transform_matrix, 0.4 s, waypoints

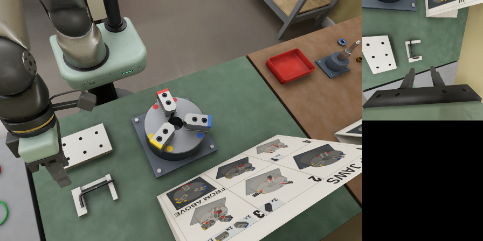R 517 -126 171, 41 -10 -91, 91 1 41, 40. Base. Camera 692 3 618, -36 27 -89, 45 89 9
matrix: 0.030 0.912 0.408 0.517 0.995 0.011 -0.099 -0.126 -0.095 0.409 -0.907 0.171; gripper: 0.040
base: 0.000 0.000 0.000

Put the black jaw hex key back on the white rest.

done
